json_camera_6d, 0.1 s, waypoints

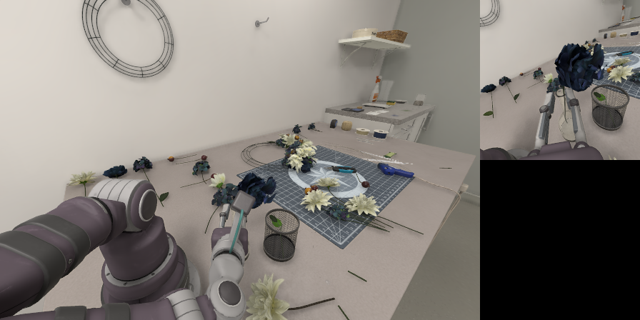R -11 102 373, 4 -26 97, 100 -1 -4, 20. Camera 419, 0 -90 -43
{"arm": {"position": [-0.011, 0.102, 0.373], "rotation": [-0.021, -0.967, -0.256, 0.999, -0.010, -0.045], "gripper": 0.020}}

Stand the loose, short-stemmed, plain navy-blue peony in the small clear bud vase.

{"arm": {"position": [-0.011, 0.115, 0.346], "rotation": [-0.005, -0.967, -0.256, 0.999, 0.006, -0.040], "gripper": 0.020}}
